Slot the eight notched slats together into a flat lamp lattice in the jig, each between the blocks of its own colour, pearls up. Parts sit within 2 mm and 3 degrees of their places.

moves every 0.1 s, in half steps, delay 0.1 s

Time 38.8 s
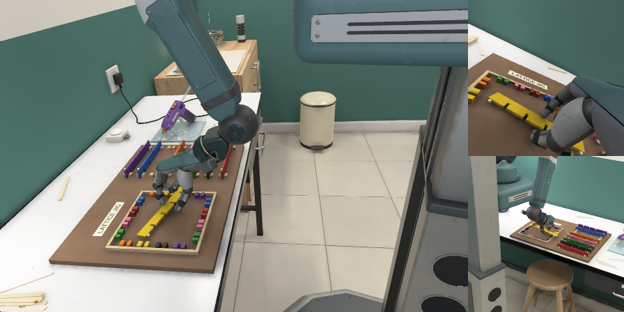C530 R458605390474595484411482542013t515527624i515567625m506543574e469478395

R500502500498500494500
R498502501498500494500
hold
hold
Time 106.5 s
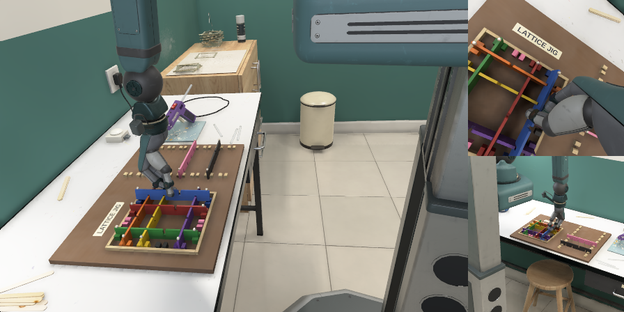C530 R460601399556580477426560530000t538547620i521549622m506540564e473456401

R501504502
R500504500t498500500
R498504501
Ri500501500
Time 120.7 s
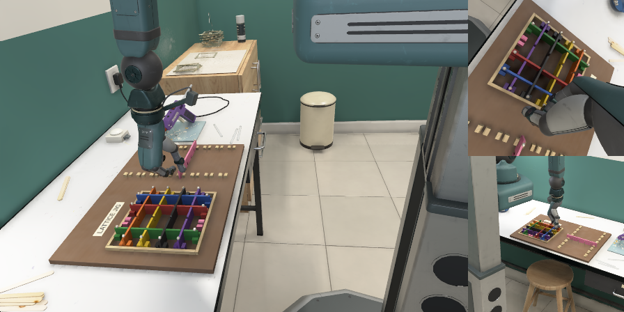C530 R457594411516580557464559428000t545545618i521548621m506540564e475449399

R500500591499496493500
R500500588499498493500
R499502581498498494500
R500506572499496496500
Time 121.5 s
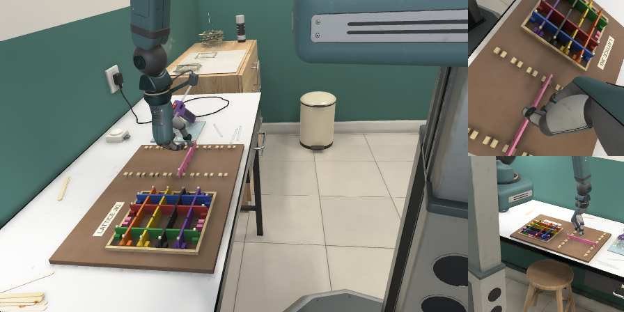C530 R457597442521580556472560425000t545545618i521548621m506540564e480456420

R500508500
hold
hold
R500500500
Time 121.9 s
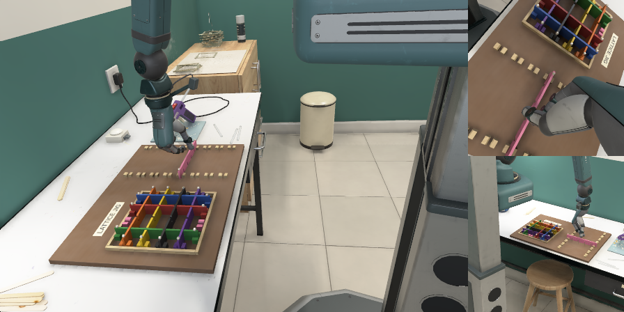C530 R457599443521580556472560425000t545545618i521548621m506540564e480458420

Rt499506499i500499500
Rt502506498
hold
Rt502502499
hold
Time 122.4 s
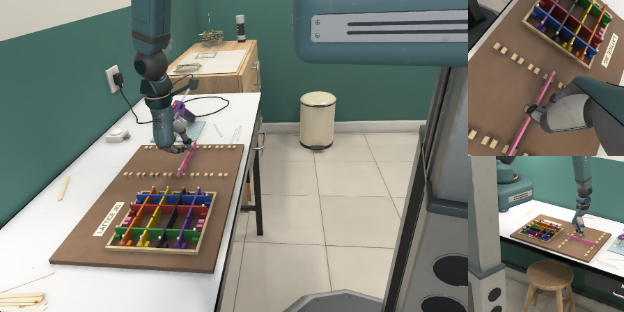C530 R457599443521580556472560425000t546550617i521548621m506540564e480458420

hold
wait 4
R500506500
R500512500
R502518499
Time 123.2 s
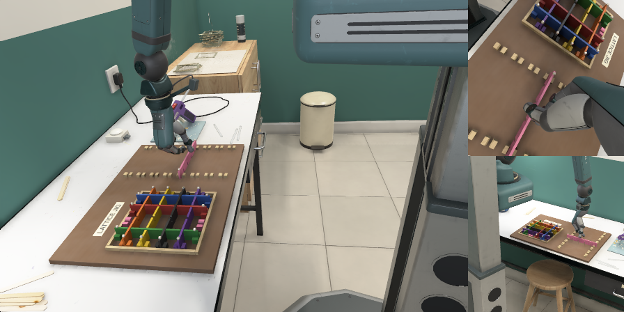C530 R457600443521580556472560425000t547551617i521547621m506540564e480459420

R502522499
R502518499
R504512499
R504506499
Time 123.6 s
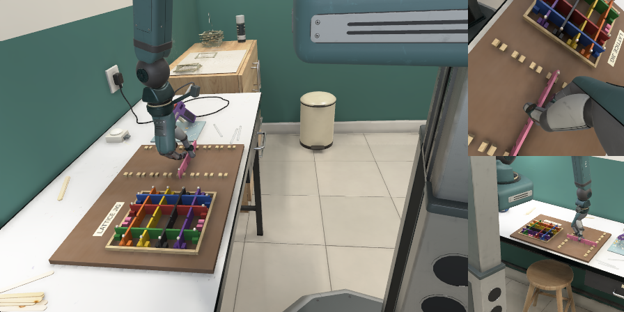C530 R457604443521580556472560425000t547551617i521547621m506540564e479462421

hold
R503500500
hold
R500500500
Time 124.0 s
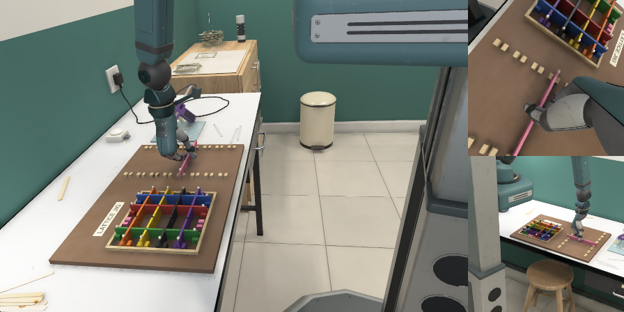C530 R458605443521580556472560425000t547551617i521547621m506540564e479463421

hold
Rt495500501
hold
Rt495500501
Rt495500501
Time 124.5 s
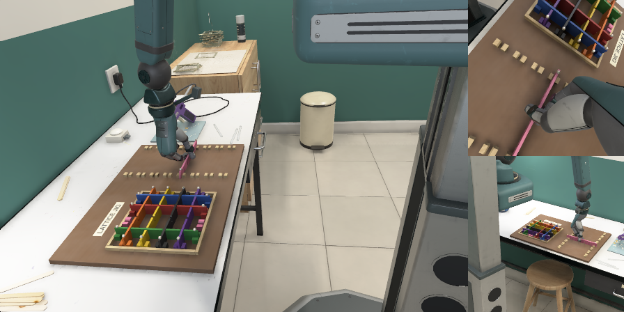C530 R458605443521580556472560425000t543551618i521547621m506540564e479463421

Rt495500501
Rt495500501
Rt495500501
Rt495499501
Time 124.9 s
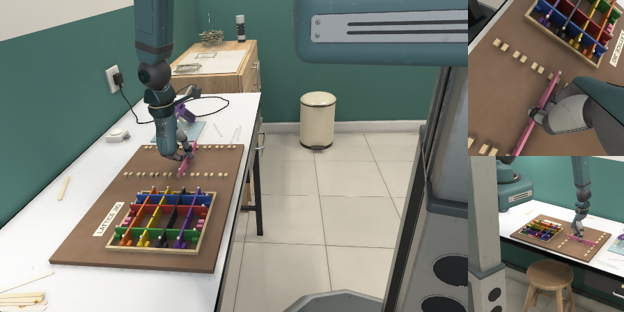C530 R458605443521580556472560425000t539551619i521547621m506540564e479463421

Rt495498501
hold
Rt496497501
hold
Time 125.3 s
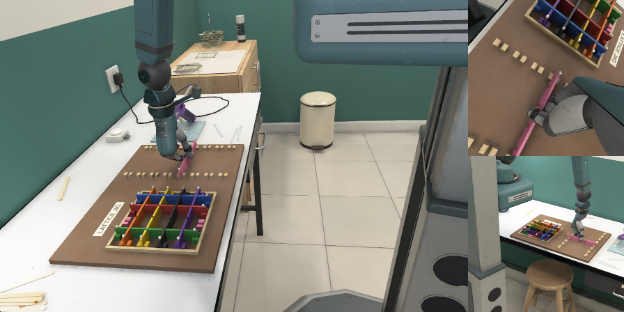C530 R458605443521580556472560425000t537549619i521547621m506540564e479463421

hold
R500492500
R500482500
R502468499
R500458497500502500500
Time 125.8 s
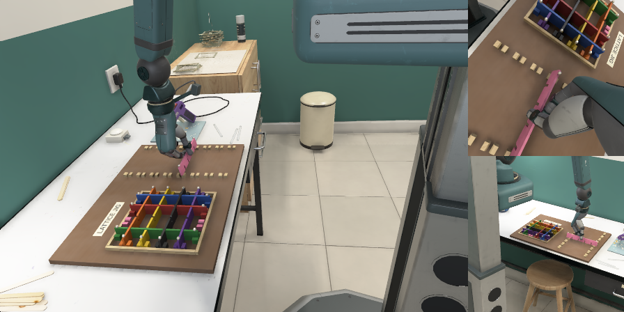C530 R458603443521580556472560425000t537547619i521547621m506540564e479461421

R500454487500512500500
R498460473500522500500
R497476458500532500500
R495492447499538498500
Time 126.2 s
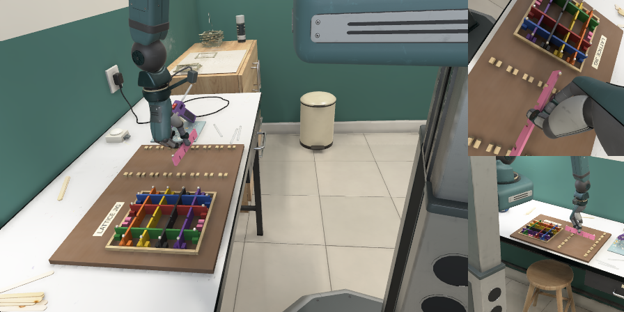C530 R458593438527580554463560429000t537547619i521547621m506540564e481452418

R494498445499542498500
R497500446500542500500
R497500446500542500500
R497500446500542500500
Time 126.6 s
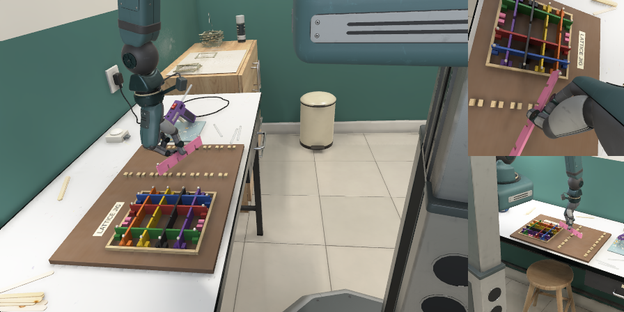C530 R458593426543580542443560444000t537547619i521547621m506540564e478451412

R498500447500542500500
R500500446500542500500
R498500447500542500500
R497500446500542500500
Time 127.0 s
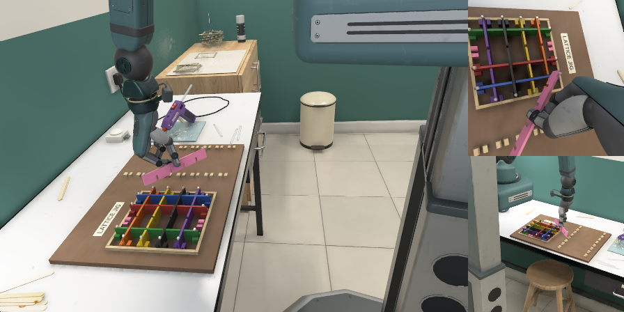C530 R458593413554580527429560464000t537547619i521547621m506540564e476450405

R497500446500542500500
R498500447500542500500
R501500448500544500500
R501500448500542500500
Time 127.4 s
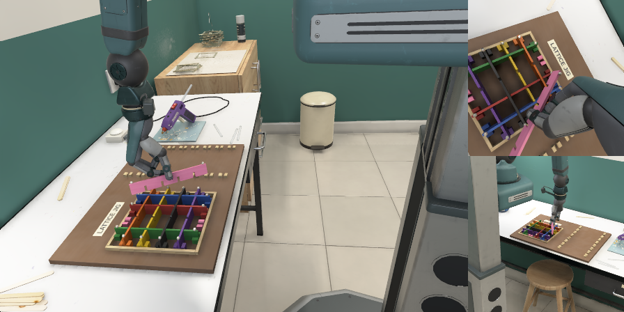C530 R457593400560580508421560489000t537547619i521547621m506540564e474449398

R501500448500542500500
R501500448500542500500
R501502450500538500500
R501504457500532500500
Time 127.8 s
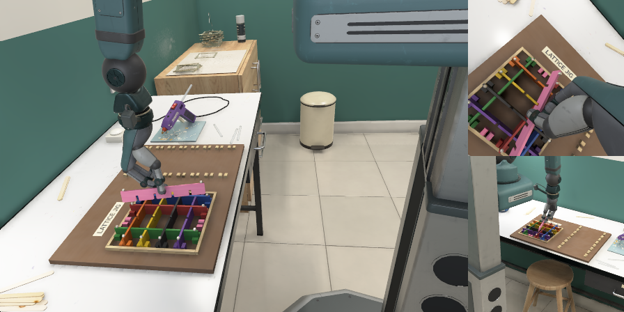C530 R457593388559580489422560514000t537547619i521547621m506540564e473448391

R500508469500524500500
R499514480500516500500
R500514490500508500500
R499512496
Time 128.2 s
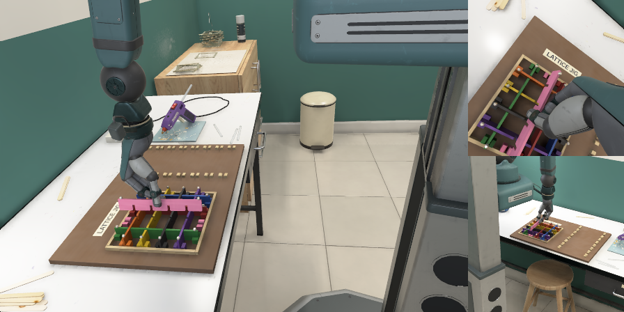C530 R457595381557580480425560527000t537547619i521547621m506540564e472450387

hold
hold
hold
R500504500500502500500
R498510501499504498500
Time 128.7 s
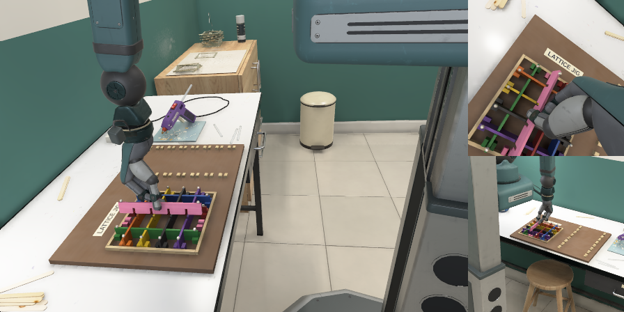C530 R457596381557580480425560527000t537547619i521547621m506540564e472451386

R498516501500504497500
R498516501
R501516502
R500514500
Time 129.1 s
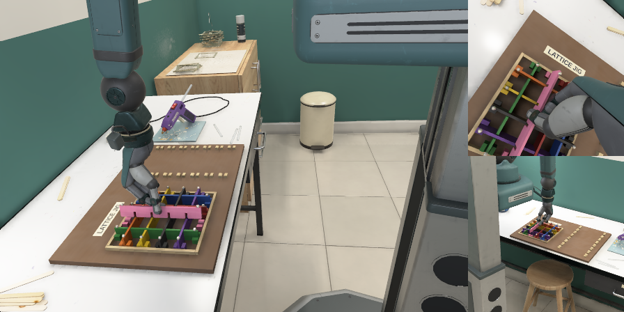C530 R457599381557579478427561529000t537547619i521547621m506540564e471454386

R498510501
R500508500
hold
hold
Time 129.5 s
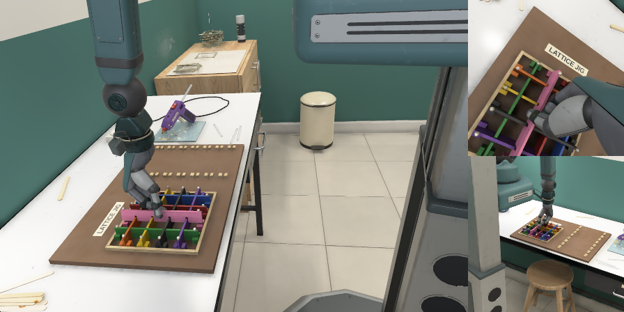C530 R457602381557579478427561529000t537547619i521547621m506540564e470457387

hold
R500502500500502500500
R501504502t496499501
R500504503
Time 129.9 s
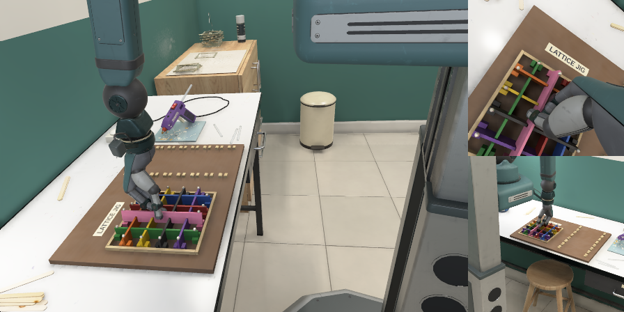C530 R457602381557579478427561529000t537547619i521547621m506540564e470457386

R500504503t496498501
hold
Rt496499501
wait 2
R500500500500500497500t509499498
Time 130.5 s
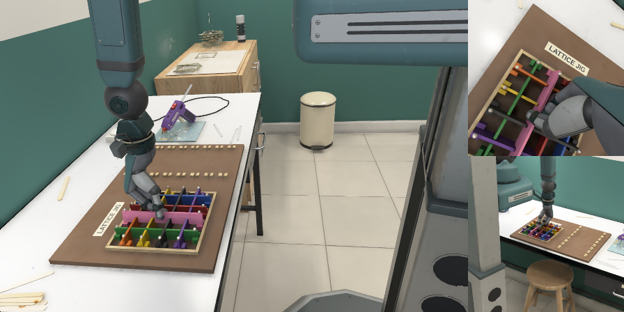C530 R457603382557579478427561530000t536546620i521547621m506540564e470458387

hold
R500500500500500500500t508499499
Rt507500499
Rt502500500
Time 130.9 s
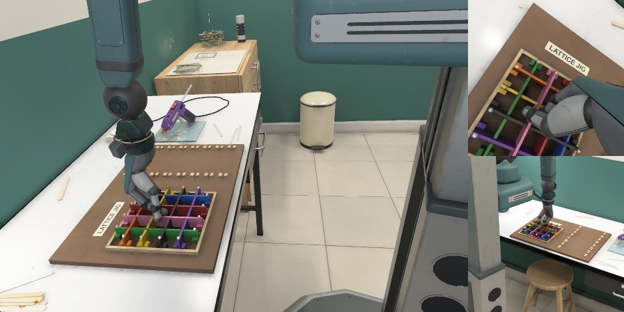C530 R457603382558578478427562529000t544545618i521547621m506540564e470458387

Rt499500500i500500499
hold
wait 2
Ri500500501
hold
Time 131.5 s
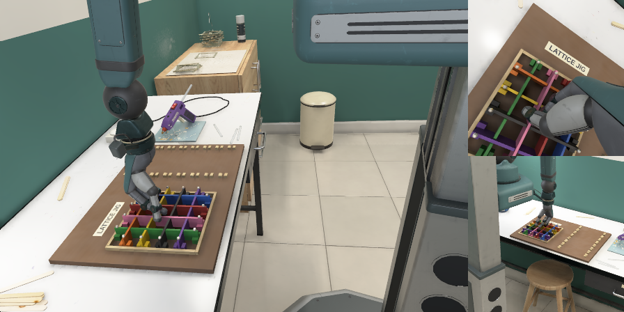C530 R457603382558579478427562529000t545545618i521546620m506540564e470458387

hold
hold
R500490500
R500478500
